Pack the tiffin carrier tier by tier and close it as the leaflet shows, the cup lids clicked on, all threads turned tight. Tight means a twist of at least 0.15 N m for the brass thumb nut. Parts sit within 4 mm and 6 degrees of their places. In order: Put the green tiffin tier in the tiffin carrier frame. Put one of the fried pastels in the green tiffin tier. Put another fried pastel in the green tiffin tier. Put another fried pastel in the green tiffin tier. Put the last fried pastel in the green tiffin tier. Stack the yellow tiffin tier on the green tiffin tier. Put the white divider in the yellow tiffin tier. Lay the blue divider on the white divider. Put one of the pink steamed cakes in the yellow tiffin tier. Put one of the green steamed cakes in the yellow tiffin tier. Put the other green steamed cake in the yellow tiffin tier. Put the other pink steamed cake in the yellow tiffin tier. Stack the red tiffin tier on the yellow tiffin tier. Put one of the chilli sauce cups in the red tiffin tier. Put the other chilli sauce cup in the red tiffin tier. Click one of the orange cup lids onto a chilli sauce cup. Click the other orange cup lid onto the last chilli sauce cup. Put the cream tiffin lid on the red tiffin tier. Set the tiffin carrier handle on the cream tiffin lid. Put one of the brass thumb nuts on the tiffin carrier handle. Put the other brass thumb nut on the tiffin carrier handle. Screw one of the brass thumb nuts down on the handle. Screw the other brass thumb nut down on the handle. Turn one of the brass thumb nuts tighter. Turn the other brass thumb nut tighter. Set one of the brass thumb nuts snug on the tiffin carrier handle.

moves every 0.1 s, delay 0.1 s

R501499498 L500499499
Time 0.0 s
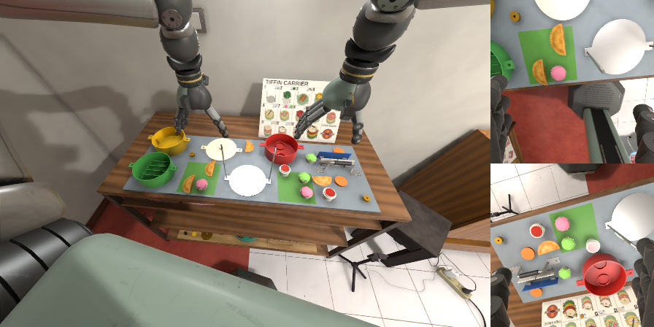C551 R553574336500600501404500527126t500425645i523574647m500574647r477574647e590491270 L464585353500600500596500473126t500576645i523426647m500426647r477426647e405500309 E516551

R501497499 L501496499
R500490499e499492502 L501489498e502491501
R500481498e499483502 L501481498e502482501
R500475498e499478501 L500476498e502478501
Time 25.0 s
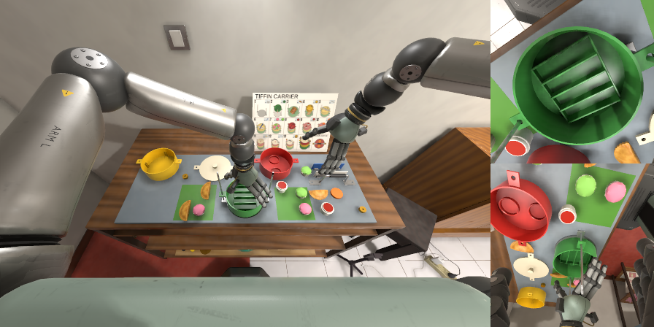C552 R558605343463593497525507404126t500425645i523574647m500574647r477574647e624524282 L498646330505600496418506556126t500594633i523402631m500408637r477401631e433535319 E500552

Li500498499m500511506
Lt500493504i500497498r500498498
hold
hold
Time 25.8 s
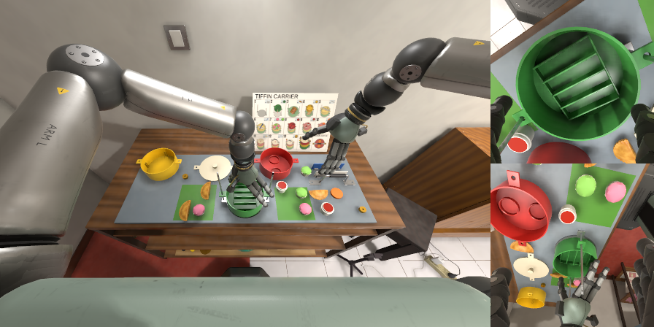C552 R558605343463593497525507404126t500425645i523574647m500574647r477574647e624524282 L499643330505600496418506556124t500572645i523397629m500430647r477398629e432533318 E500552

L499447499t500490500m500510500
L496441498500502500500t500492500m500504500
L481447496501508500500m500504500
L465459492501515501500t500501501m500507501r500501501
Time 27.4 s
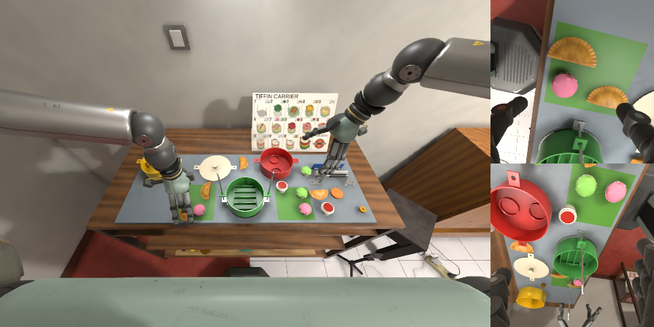C552 R558605344463593497525507404126t500425645i523574647m500574647r477574647e625524282 L443642319501600500487500599095t500557645i523397629m500445647r477397629e382534297 E500552

L487529496501505500500e492527496
L493517497500503500500e496513498
L497507499e500507500
Le501502501
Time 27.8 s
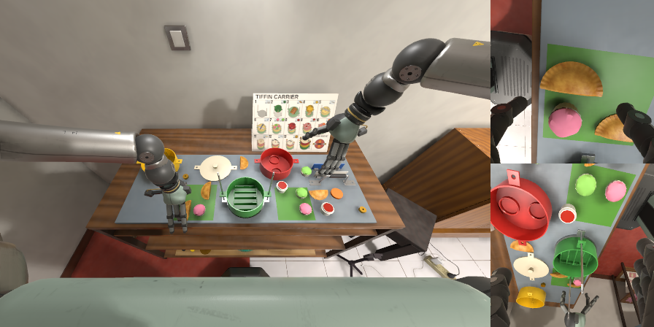C552 R558605344463593497525507404126t500425645i523574647m500574647r477574647e625524282 L438656318500600500495500600095t500557645i523397629m500444647r477397629e378546295 E500552

hold
hold
hold
hold
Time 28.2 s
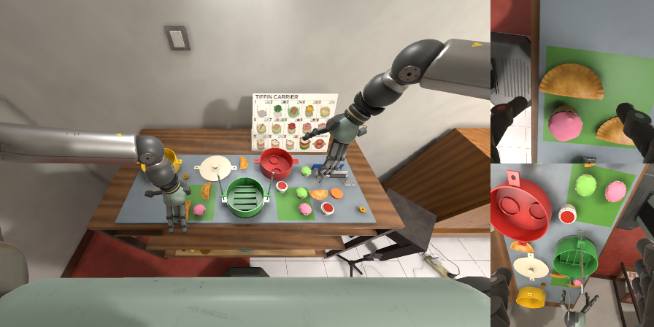C552 R558606344463593497525507404126t500425645i523574647m500574647r477574647e625524282 L437657318500600500495500600095t500557645i523397629m500444647r477397629e378547295 E500552

L501499499
hold
L501500499
hold
hold
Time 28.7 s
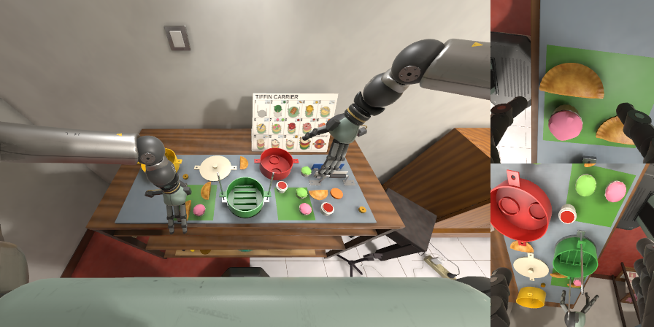C552 R558606344463593497525507404126t500425645i523574647m500574647r477574647e625524282 L437657318500600500495500600095t500557645i523397629m500444647r477397629e378547295 E500552

hold
L499503498
L498508498501499500500
L498515498
L499520498
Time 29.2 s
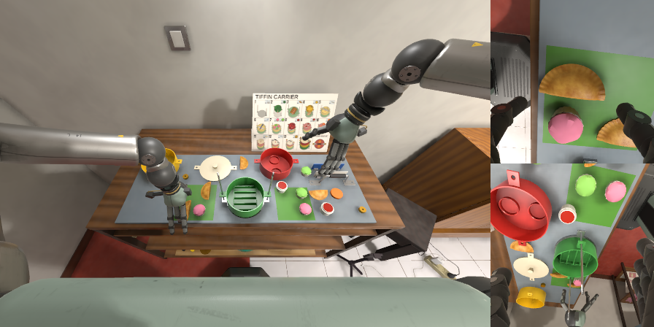C552 R558606344463593497525507404126t500425645i523574647m500574647r477574647e625524282 L437658318500600501495499600095t500557645i523397629m500444647r477397629e378548295 E500552

L499517498
L500512499
L500508499500500500500
L500506499
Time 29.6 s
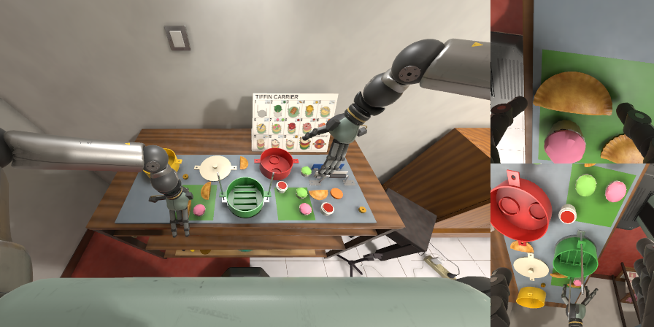C552 R558606344463593497525507404126t500425645i523574647m500574647r477574647e625524282 L437666318500600501495499600095t500557645i523397629m500444647r477397629e379552296 E500552

L500503499
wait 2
Lt500498500m500501500
L500500499t500495500m500504500
hold
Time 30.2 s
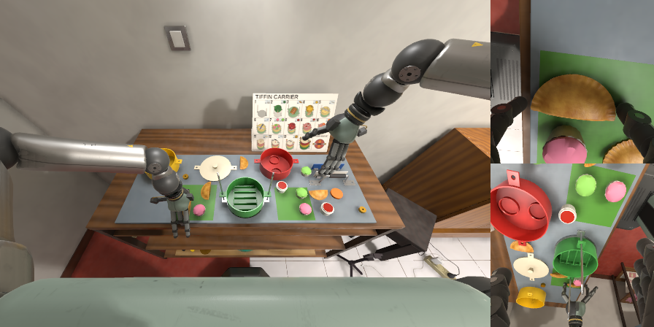C552 R558606344463593497525507404126t500425645i523574647m500574647r477574647e625524282 L437668318500600501494499600094t500557645i523397629m500445647r477397629e379554297 E500552

Lm500504500
Lt500498500m500504500
Lt500498500m500504500
Lt500498500m500505500
Lt500497500
